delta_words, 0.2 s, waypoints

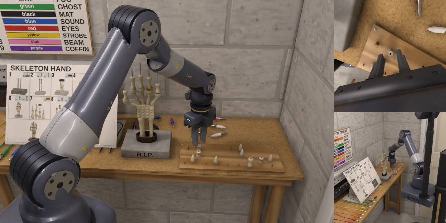R 105 623 876, 0 100 0, 75 0 67, 30. Base. Camera 674, 0 50 87, 100 1 0

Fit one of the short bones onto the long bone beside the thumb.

R down 13 near 1 tipaway 0 close 3 B500499500
